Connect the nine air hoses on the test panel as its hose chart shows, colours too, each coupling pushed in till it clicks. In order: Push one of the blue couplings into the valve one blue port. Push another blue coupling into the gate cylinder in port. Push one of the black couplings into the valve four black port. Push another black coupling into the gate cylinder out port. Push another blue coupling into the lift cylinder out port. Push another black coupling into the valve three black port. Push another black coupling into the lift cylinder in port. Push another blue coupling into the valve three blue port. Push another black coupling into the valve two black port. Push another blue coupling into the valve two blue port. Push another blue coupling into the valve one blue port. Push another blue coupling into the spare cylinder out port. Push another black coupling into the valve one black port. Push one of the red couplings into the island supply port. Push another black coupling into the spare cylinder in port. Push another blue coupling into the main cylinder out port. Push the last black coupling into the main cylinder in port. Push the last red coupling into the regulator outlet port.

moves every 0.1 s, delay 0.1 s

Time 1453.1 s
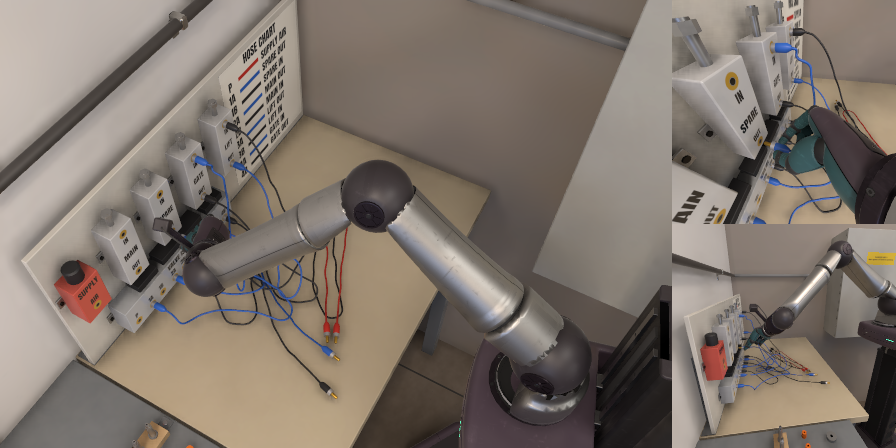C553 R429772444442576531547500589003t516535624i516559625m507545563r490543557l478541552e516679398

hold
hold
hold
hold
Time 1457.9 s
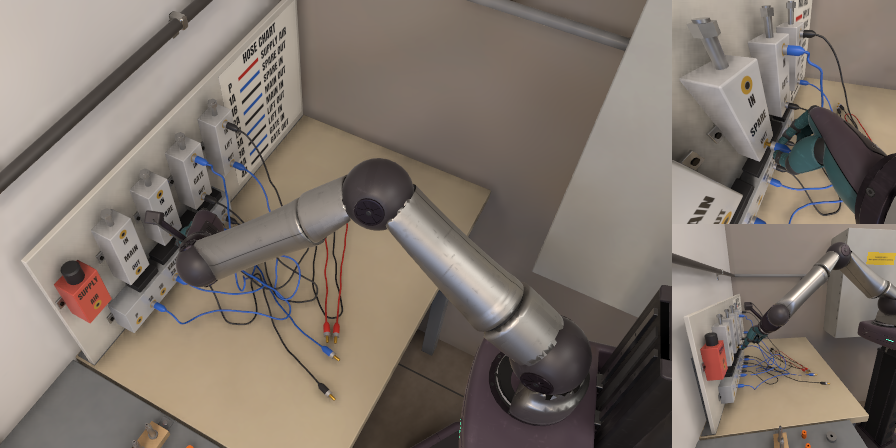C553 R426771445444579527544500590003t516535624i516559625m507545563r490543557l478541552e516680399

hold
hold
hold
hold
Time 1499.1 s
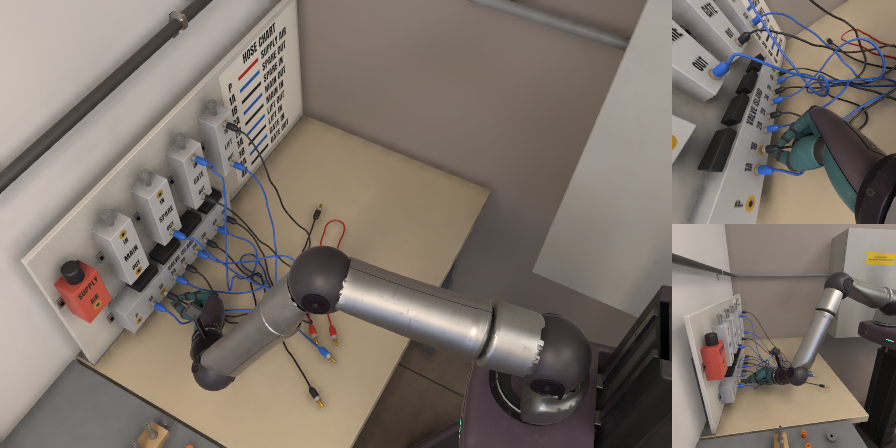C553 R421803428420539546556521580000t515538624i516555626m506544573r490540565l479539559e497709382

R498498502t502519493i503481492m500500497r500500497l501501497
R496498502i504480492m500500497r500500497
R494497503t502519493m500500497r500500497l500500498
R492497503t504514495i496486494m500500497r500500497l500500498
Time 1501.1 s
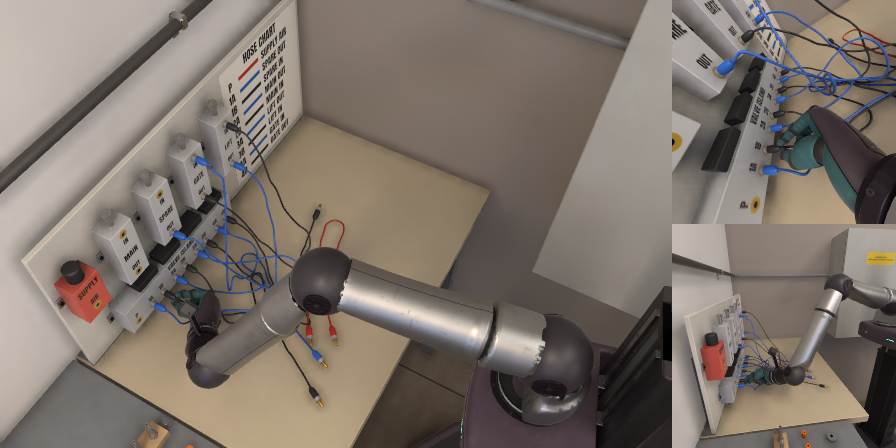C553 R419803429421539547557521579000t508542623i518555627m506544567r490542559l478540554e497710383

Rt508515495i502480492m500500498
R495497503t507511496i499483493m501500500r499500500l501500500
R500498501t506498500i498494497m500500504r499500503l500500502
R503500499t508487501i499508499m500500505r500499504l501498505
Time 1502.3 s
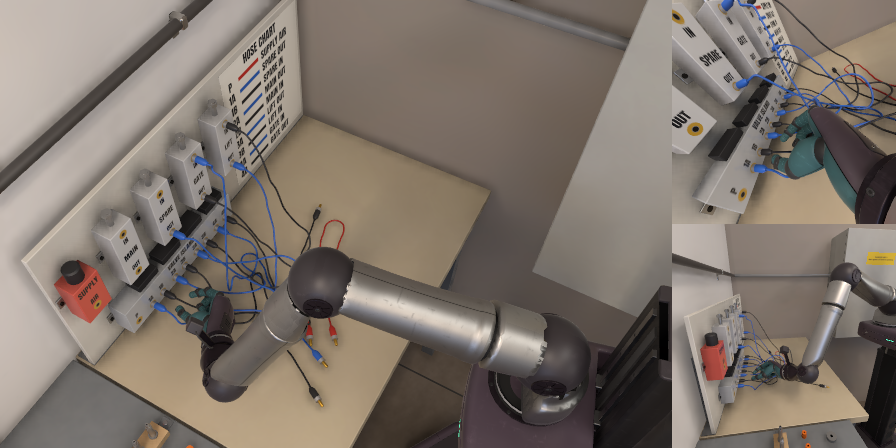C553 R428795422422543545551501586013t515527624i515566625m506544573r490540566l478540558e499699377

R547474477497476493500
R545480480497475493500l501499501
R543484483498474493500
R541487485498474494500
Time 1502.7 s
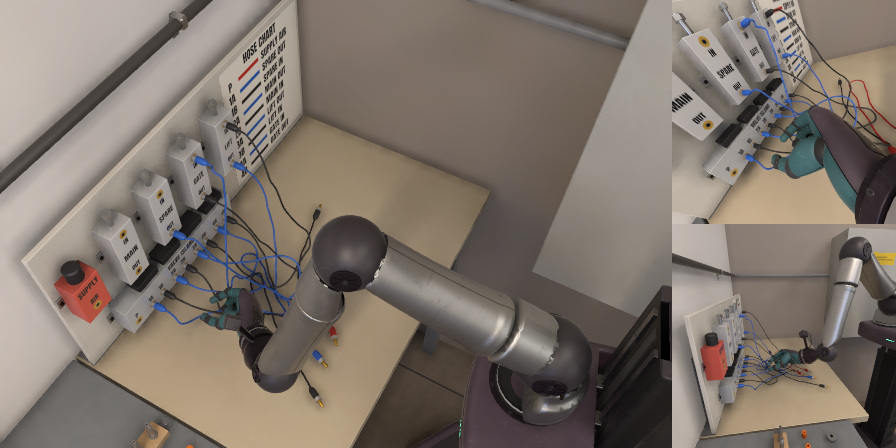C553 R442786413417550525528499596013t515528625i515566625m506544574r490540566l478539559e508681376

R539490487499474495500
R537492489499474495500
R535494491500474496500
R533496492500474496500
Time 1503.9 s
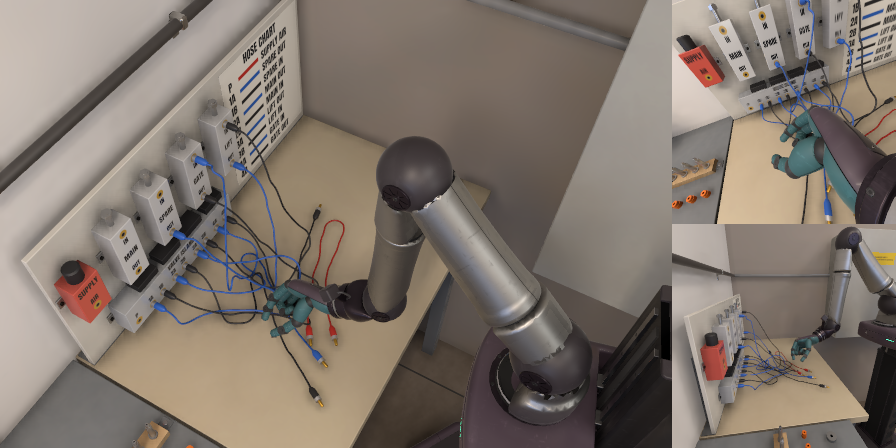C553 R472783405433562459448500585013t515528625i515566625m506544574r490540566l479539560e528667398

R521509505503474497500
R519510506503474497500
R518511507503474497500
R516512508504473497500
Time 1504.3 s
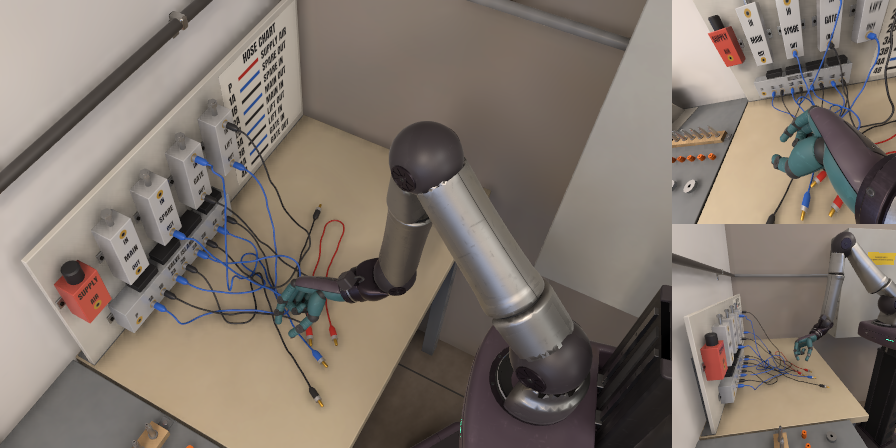C553 R478786405449566445427500568013t515528625i515566625m506544574r490540566l479539560e532668405

R515513509504473497500
R513514511504473497500
R512515511505474497500e490517510
R510516513505474498500
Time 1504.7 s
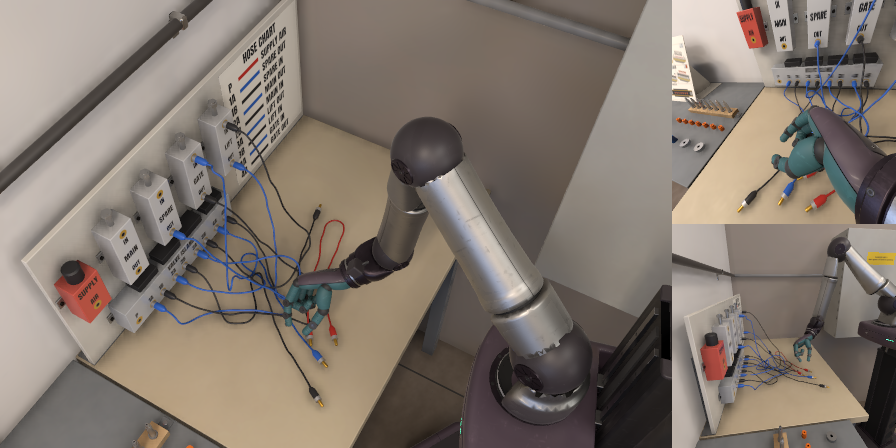C553 R483790408468569436411500545013t515528625i515566625m506544574r490540566l479539560e533672410

R508516513505474498500
R506517514506474499500
R504518514506474499500
R502519514506476499500
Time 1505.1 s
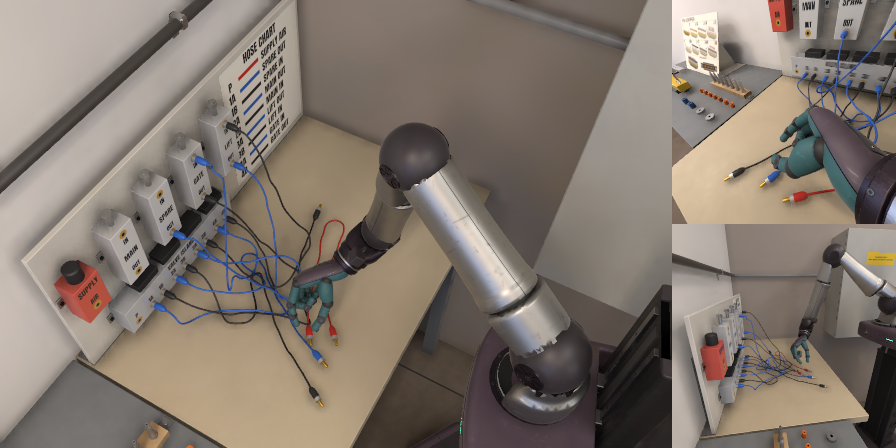C553 R487795412487573433402500519013t515528625i515566625m506544574r490540566l479539560e529678413

R500519513506477500500
R498519511505481500500
R498519509504486500500
R498515505502491500500
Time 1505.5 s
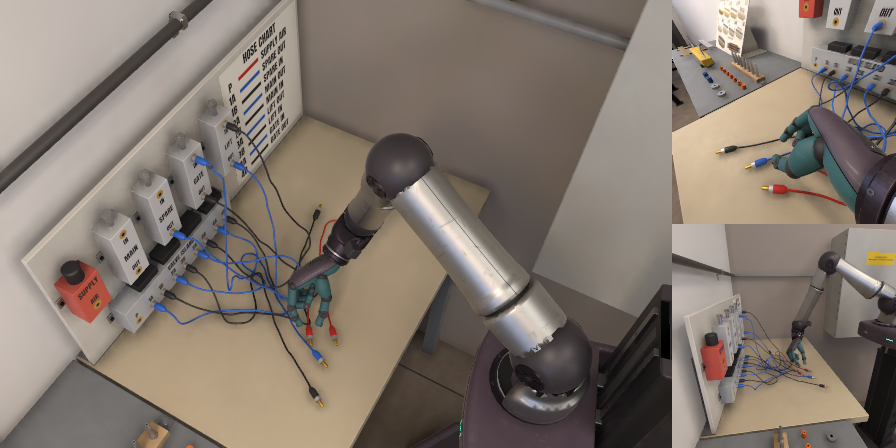C553 R487802416504578437400500494013t515528625i515566625m506544574r490540566l479539560e524686415

hold
R500504501
hold
hold
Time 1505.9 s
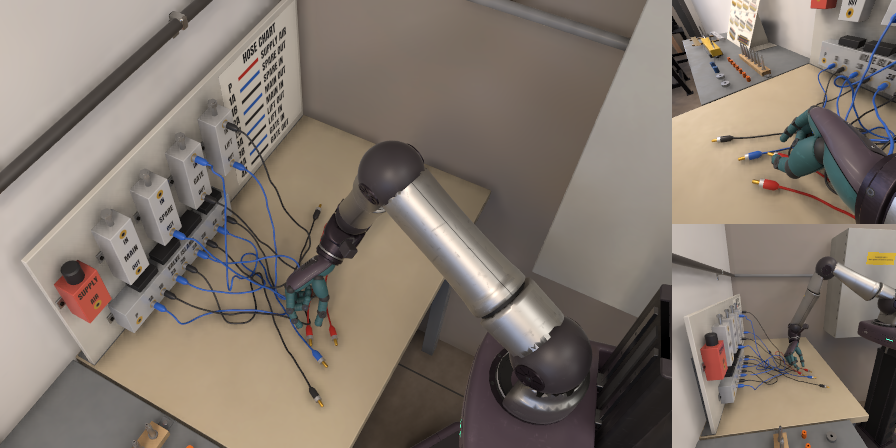C553 R487805418509579439401500486013t515528625i515566625m506544574r490540566l479539560e522690416

hold
R501505501t500502500
R501512502t500507499i501495499m500500499r500500499l500500499
R502518503t500502500i500497500m500500501r499500500l500501500
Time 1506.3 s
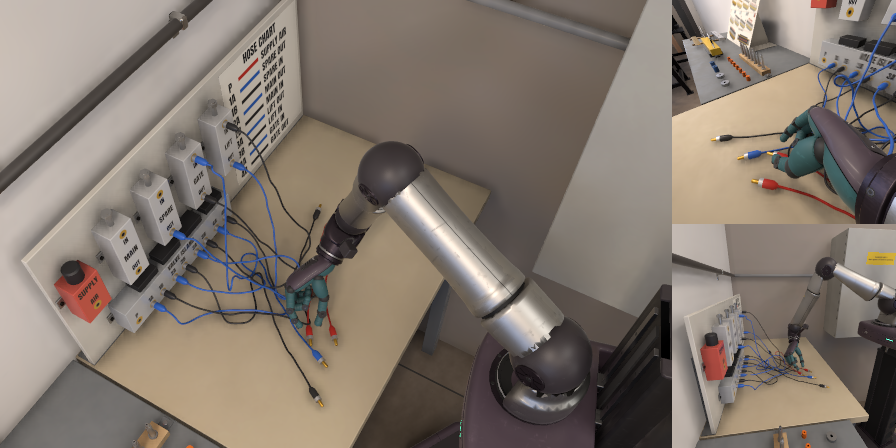C553 R487806418509579439401500486011t515529625i515566625m506544574r490540566l479539560e522690416

R502520503t500506499i500495499m500499500r500500499l500500499
R501518503501499500500t499499500i499500500m500500501r500500501l500500501
R501515501
R501511500i500502501
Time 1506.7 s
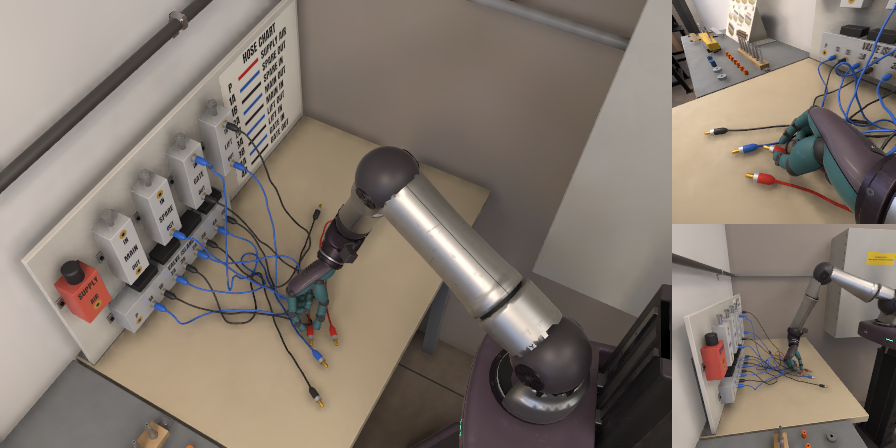C553 R487812419509579439401500485005t515533624i515562625m506543574r490540566l479539559e521695419

R501508497
R501505495
R500503493
hold
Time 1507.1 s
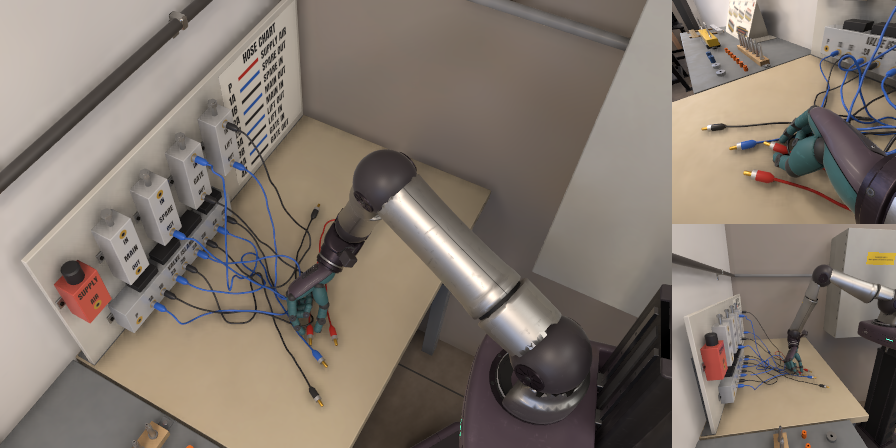C553 R487815418509579439401500485008t515531624i516564626m506544574r490540566l479539560e520698419

Rt500499500
hold
hold
Ri499499500
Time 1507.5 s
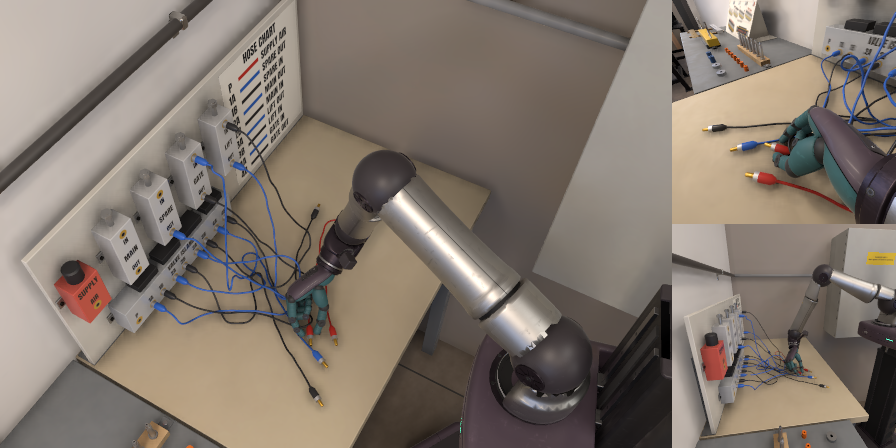C553 R487815418509579439401500485008t515531624i516563625m506544574r490540566l479539560e520698419

Rt499499501
hold
Rt499504501i500495500
R502501498500502500500t500505500
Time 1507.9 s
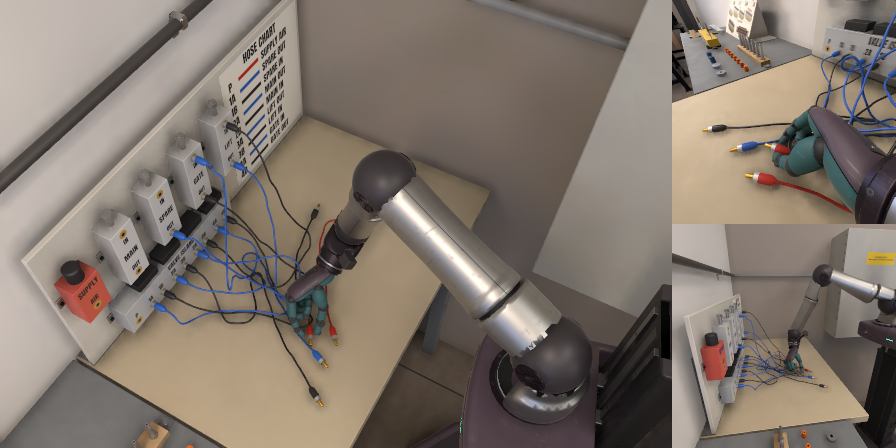C553 R487815418509579439401500485008t515531625i515563626m506544574r490540566l479539560e520698419

R501501498500503500500t500506500i501494500
R501501497t499505499i501494500
Rt499506498i501495498r500500499l500500499
Rt500512496i502489496m500500497r500500497l500500498
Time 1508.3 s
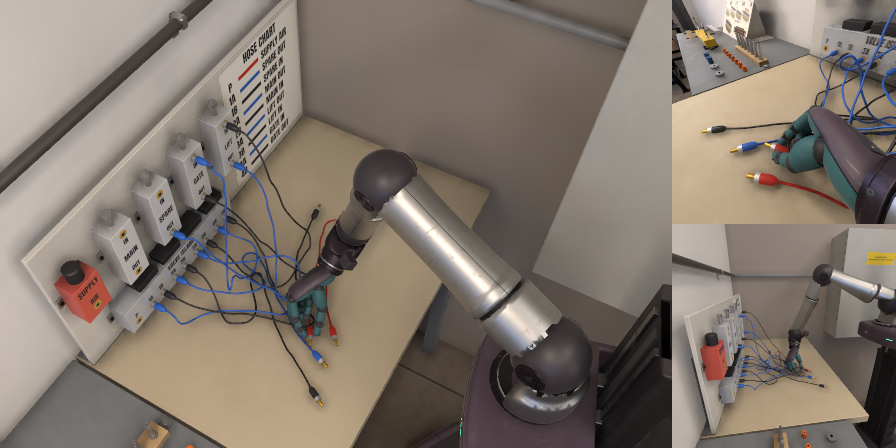C553 R487815417508579439401500487003t516533625i516558627m506544574r490540566l479539560e520697419

Rt500517495i502485495l501500497
Ri502485495m500500497r500500497
Rm500500497r500500497l501501497
Rm500500497r500500497
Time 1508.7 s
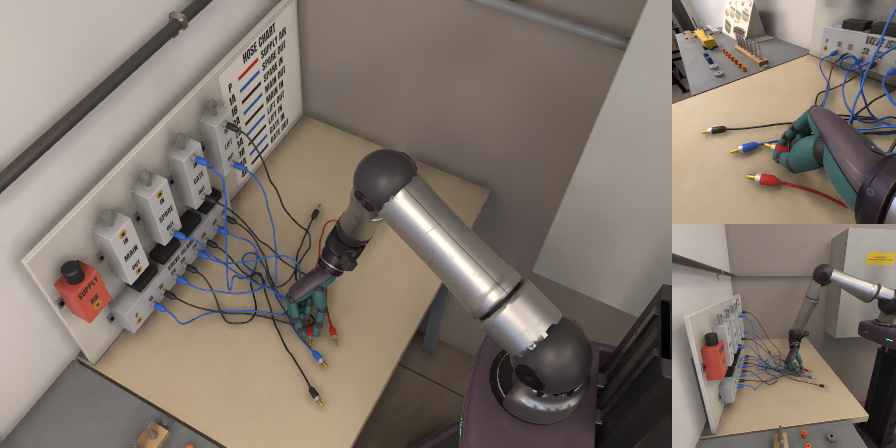C553 R487815417508579439401500488001t516535625i516557626m506544571r490540563l479539557e520697419

Rm500500497r500500497l500500498
Rm500500497r500500497l500500498
hold
Rm500500497r500501497l500501498
hold
R501499498500497500500m500500497l500501498
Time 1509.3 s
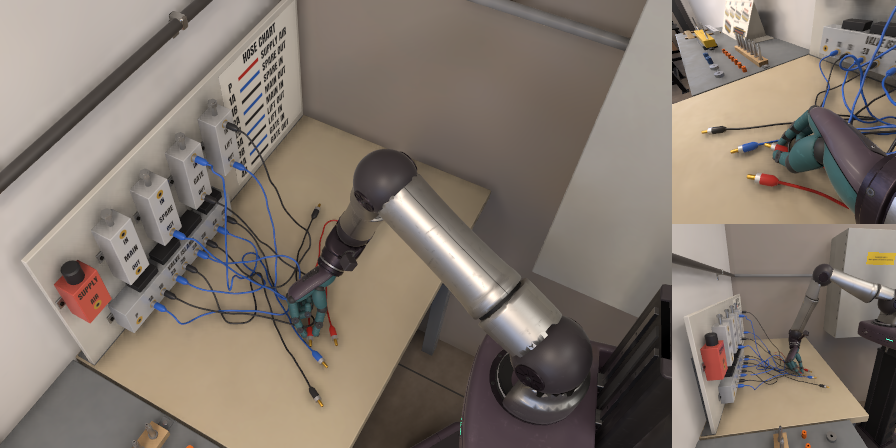C553 R487815417508579439401500488001t516534625i516557626m507544566r490541558l479540553e520697419

R501497496500494500500
R502493491499488500500m500501498r499501499l500501499
R503490485499483500500t501514496i502488496
R505488480499480500500t501510497i501491497r500502499
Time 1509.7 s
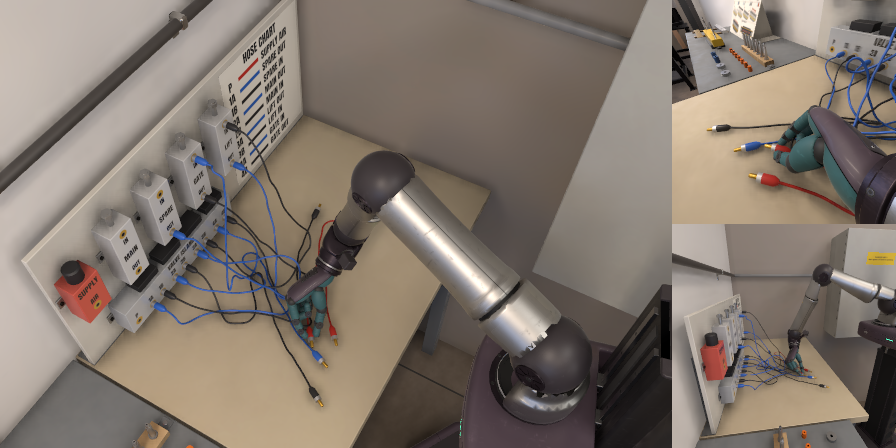C553 R487814416512579439402500481002t515535625i516557626m507545563r490542557l478541551e520697418

R507489475499479500500t501509498i501492498m500500501r500501501l501500501
R509492474499481500500m500499502
R509494473499485500500r500499502l501499502
R508497477499490500500m500499502
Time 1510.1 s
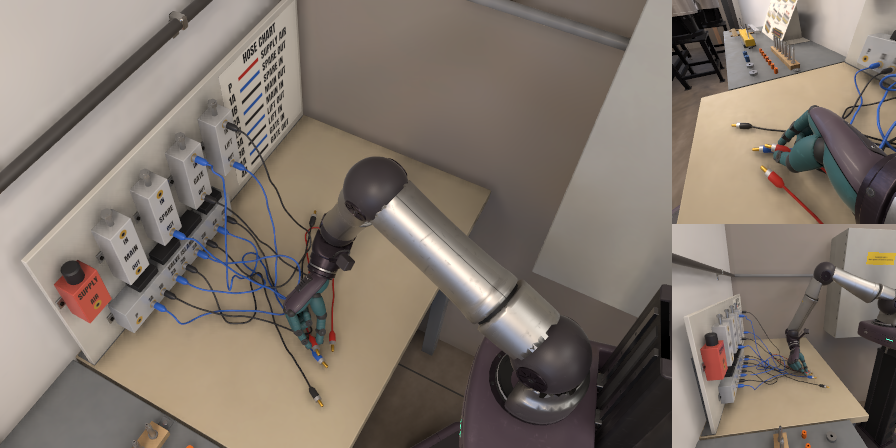C553 R490811409525578443408500460002t515535625i516558627m507545564r490543557l479542552e517696414

R507498480e499495495
R505499487
hold
hold
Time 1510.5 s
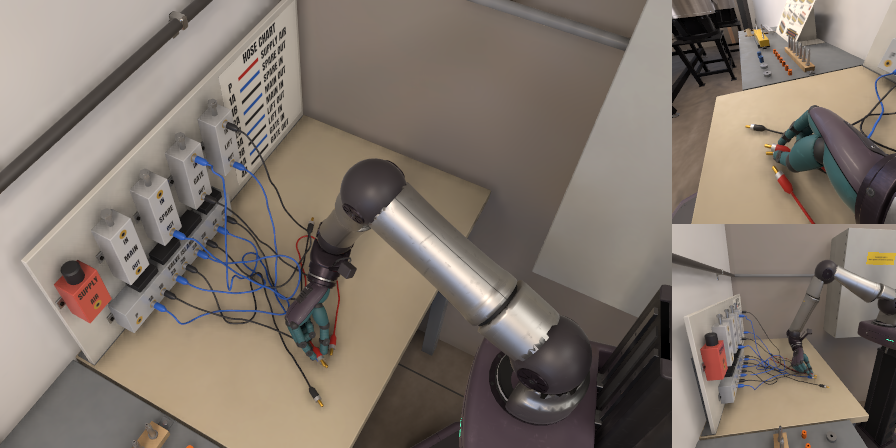C553 R492810403528578444411500455001t515535625i516558627m507544566r490542558l479541553e516694411

hold
hold
hold
hold
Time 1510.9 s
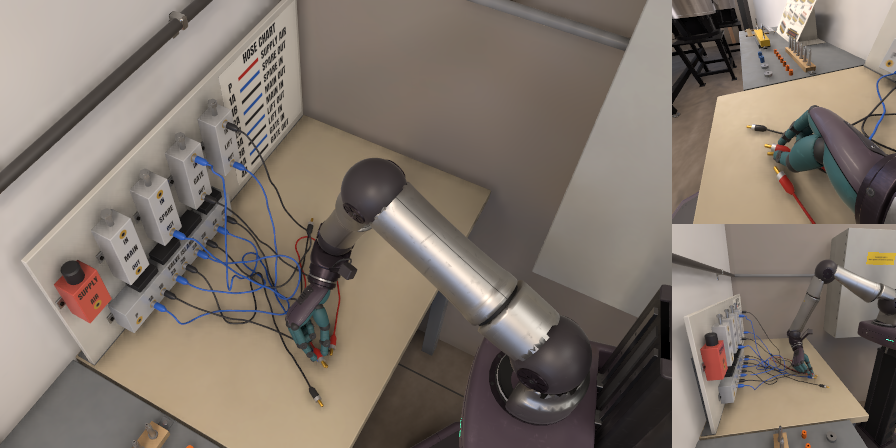C553 R492810403528578444411500455001t515535625i516558627m507544566r490542558l479541553e516694411

R501500500m500500501r500500501
R501501500l500500501
R502503500m500500501r500500501
R501503500m500500501r500500501
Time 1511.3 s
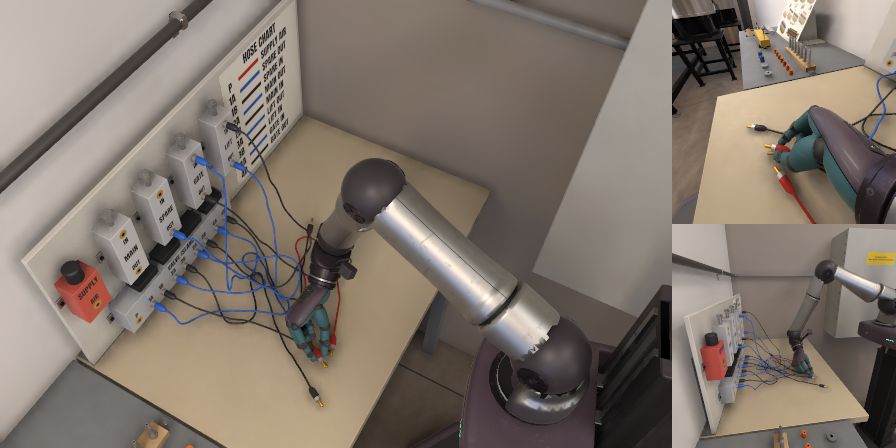C553 R492811403528578444411500455001t515535625i516558627m507544567r490542559l479541554e516694412

R501503500
R501503500
hold
R501503500t500508498i501492498m500500501r500500501l500499501
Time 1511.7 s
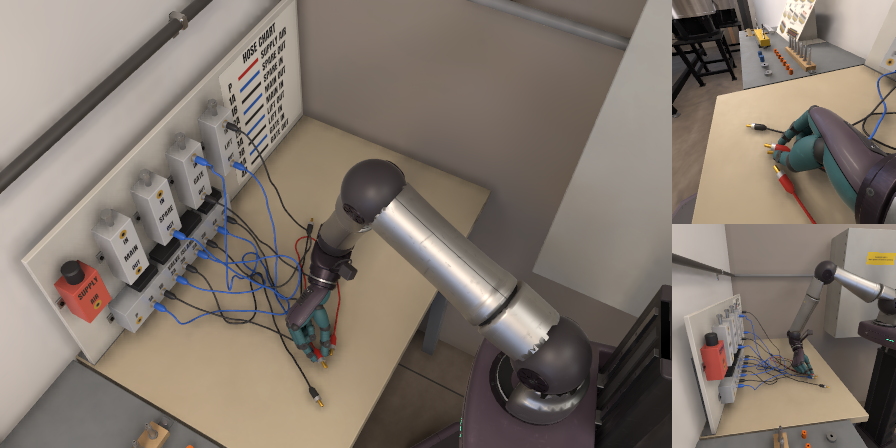C553 R492811403528578444411500455001t515535625i516558627m507544567r490542560l479541554e516695412

hold
Rt500507498i501493498
Ri501492498m500500501
Rl501500501
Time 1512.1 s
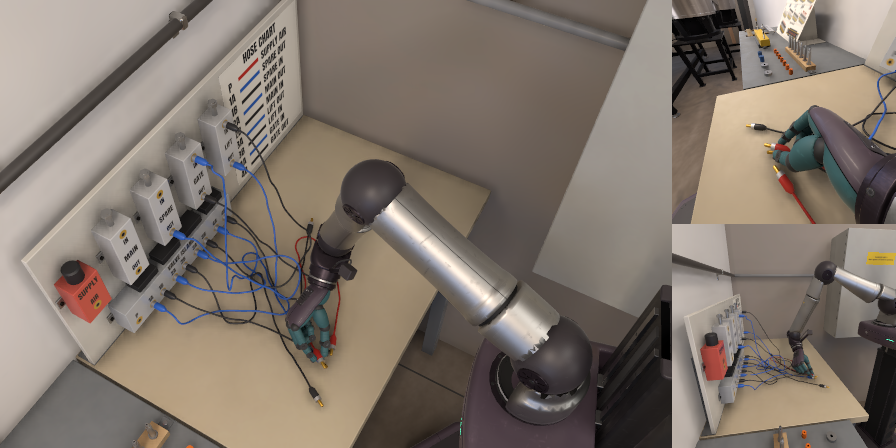C553 R492812403528577444411499454001t516535625i516559627m507544568r490541561l478540555e516695412

Rr500499501
hold
R502503500m500500501
hold
R502504500
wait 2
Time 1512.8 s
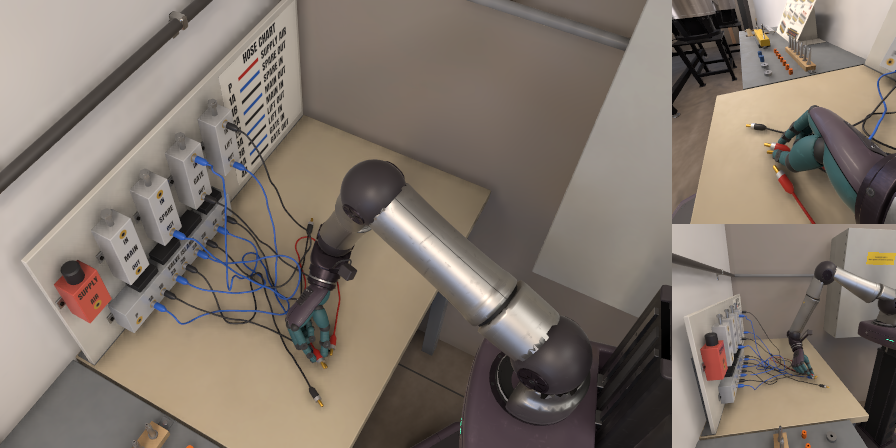C553 R492812403528577443411499454001t517535625i515559627m507544570r490541562l479540556e516695412

hold
R502502499t499511497i502488496
R502500499501501500500t499516495i503483494m500500498r500501499l500500499
R501492500500504499500t500520493i504479492m500500497r500500497l500500498
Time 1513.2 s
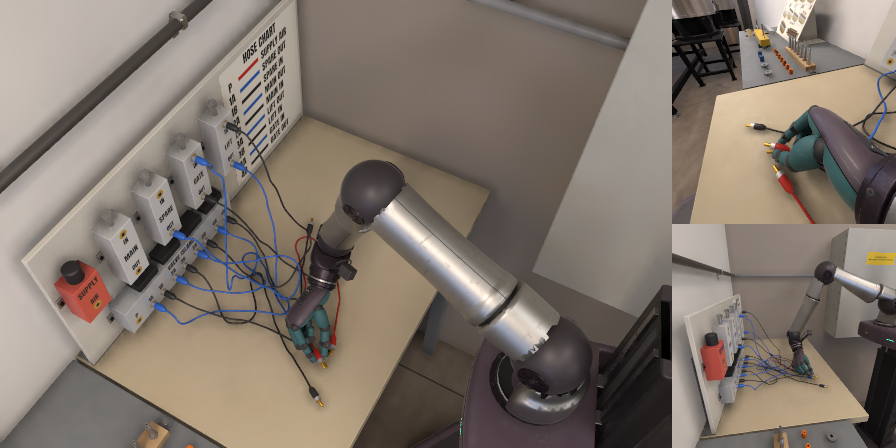C553 R492812403528577444411499454001t517536625i516559627m507544570r490541562l479540556e516696412

R500482501499508499500
R497472503498514499500m500500497r499500497l500501498
R496465504496520499500t501514495i500484494m500500497l500501498
R494465504496524499500t501510497i498488496m500500497r500501498l500501498
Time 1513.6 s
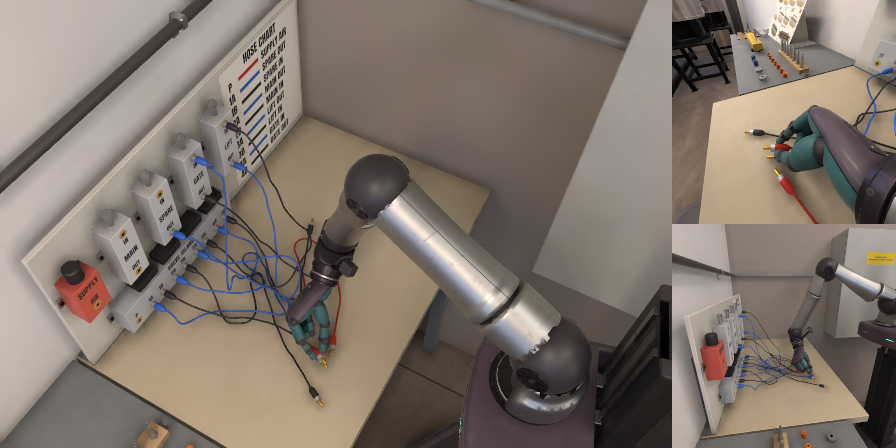C553 R491807403524577441407500463000t514536625i519558627m507544566r490541559l478540553e517692411

R494466504495526499500t502510497m500501498
R493469503495527499500r500502499
R493470503494527500500
R493471502494527500500
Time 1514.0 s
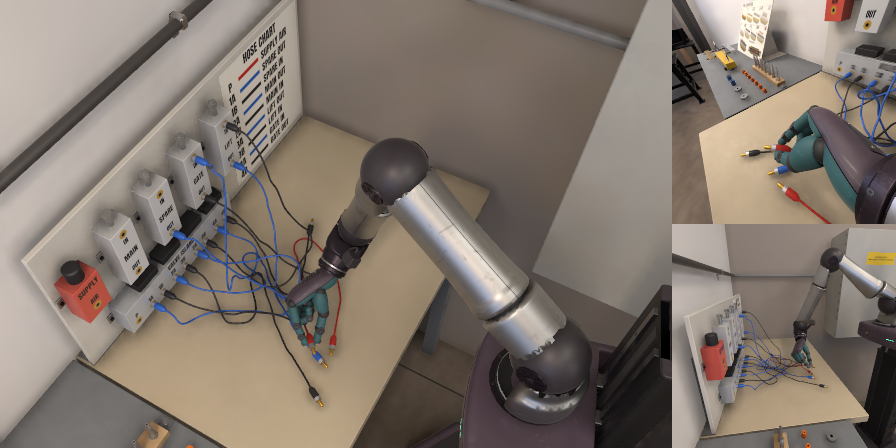C553 R488796404507573432401500489001t513535625i516559627m507545563r490542557l478541552e523682410

R492473501495527501500
R492474500495527501500
R491476499496527501500
R491477498496527501500
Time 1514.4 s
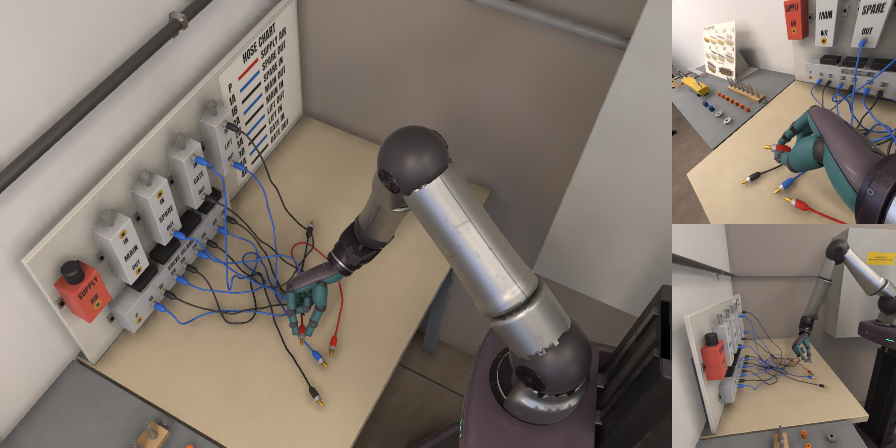C553 R485788405487569429402500518001t513535625i516559627m507545563r490543557l478541552e528674408

R490478497496528501500
R489480497497528501500
R488481496497528502500
R487483495498527502500
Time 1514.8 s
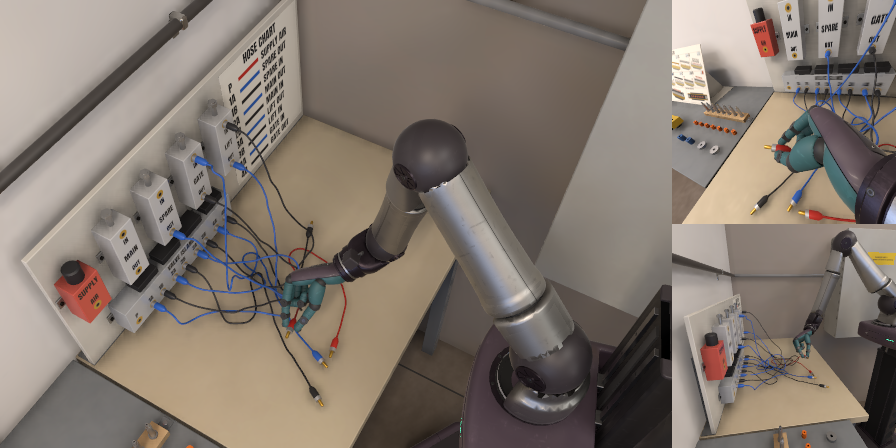C553 R480781404466566434411500546001t513535625i516559627m507545563r490543557l478541552e533667404

R486485495498527502500t502512497m500500501
R484488494499527501500t502511497
R485490494499526500500
R489493495499520500500t502513496i502487495
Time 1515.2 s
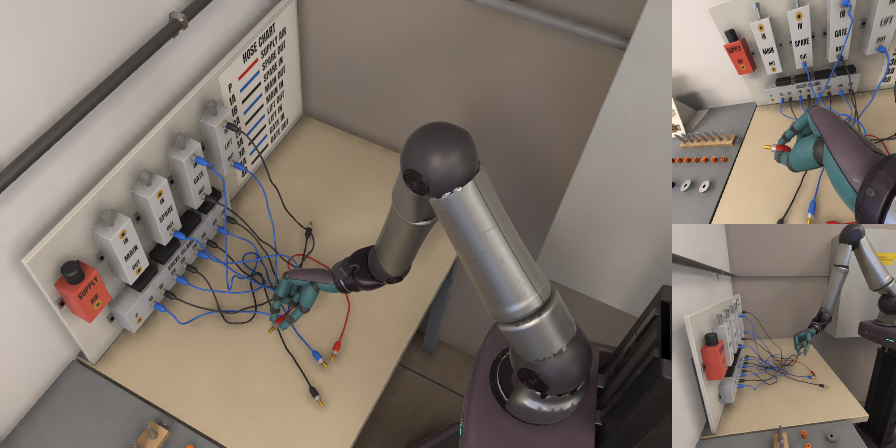C553 R474777403447564445428499569001t513535625i516559627m507545564r490543557l478541552e535662398

Rt502511497i502488496m500500499
hold
R500499500
Rm500500501
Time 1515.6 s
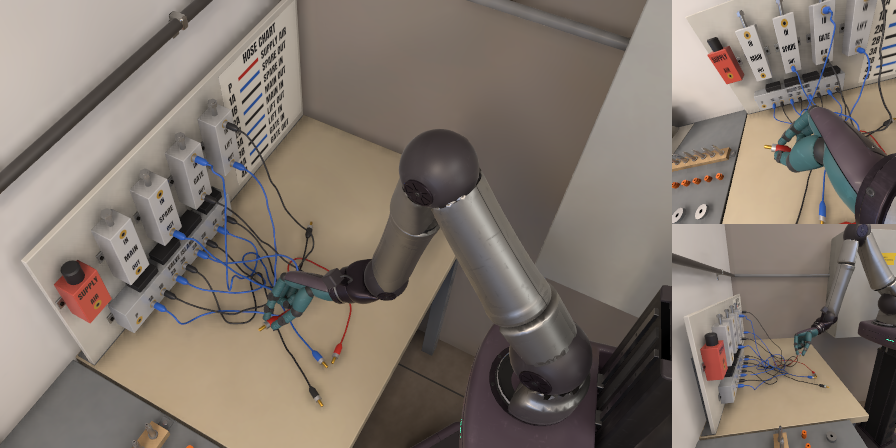C553 R472775403440564452438500578002t513535625i516558626m507545564r490543557l478541552e534660393

hold
hold
hold
hold
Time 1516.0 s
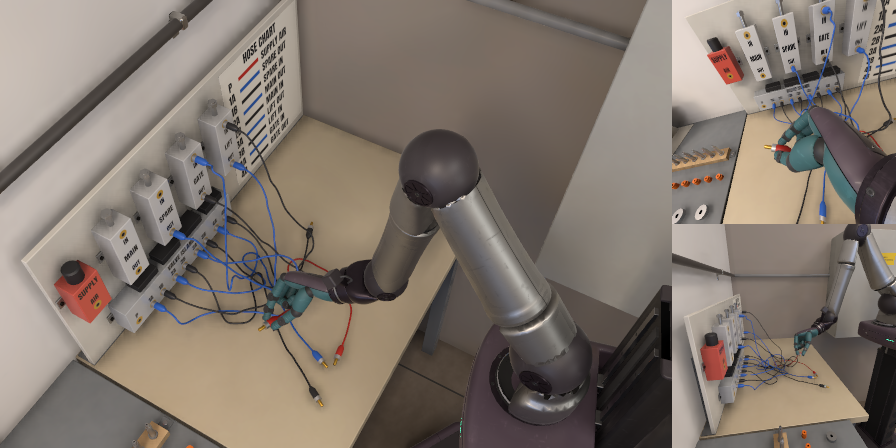C553 R472776402440564452438500579002t513535625i516558626m507545565r490543557l478541552e534660392

hold
hold
hold
hold
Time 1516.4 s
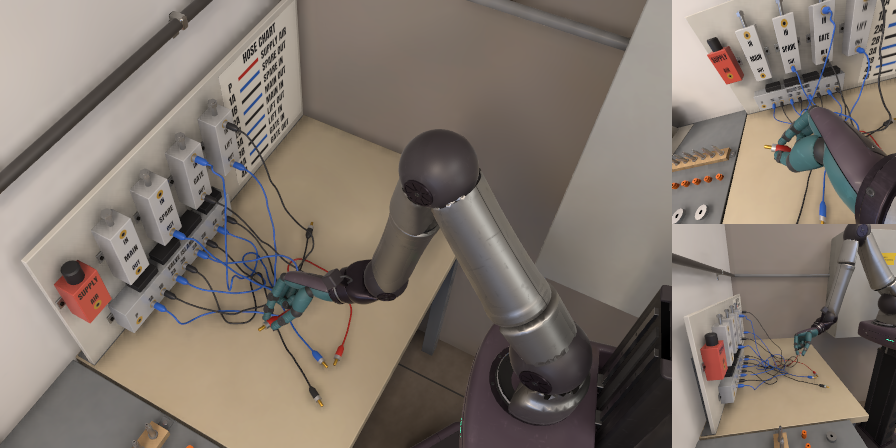C553 R472776402440564452438500579002t513535625i516558626m507545565r490543557l478541552e534660392

hold
hold
hold
hold
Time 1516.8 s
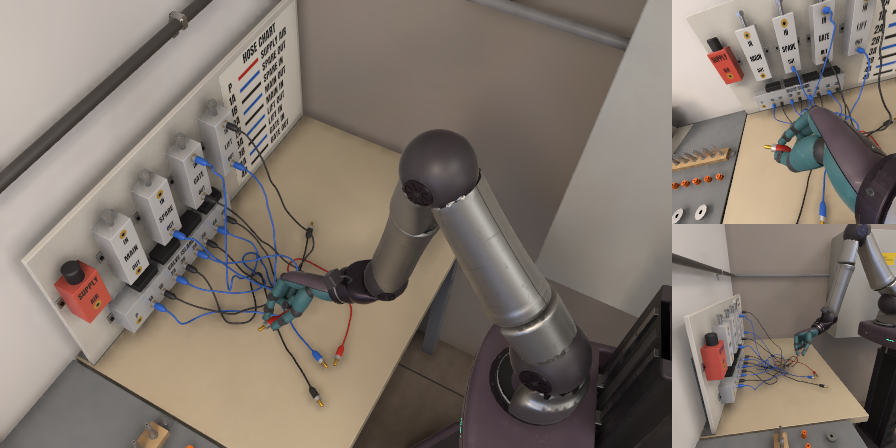C553 R472776403440564452438500579002t513535625i516558626m507545565r490543557l478541552e534660392

hold
hold
hold
hold
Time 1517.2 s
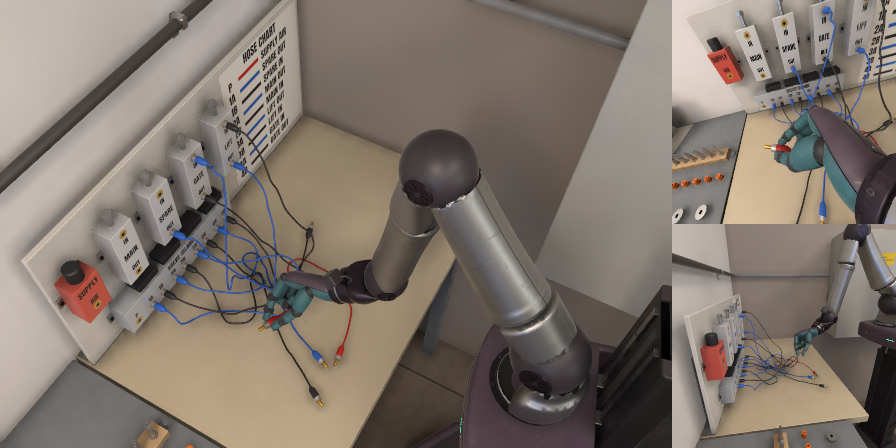C553 R472776403440564452438500579002t513535625i516558626m507545565r490543557l478541552e534660392

hold
hold
hold
hold
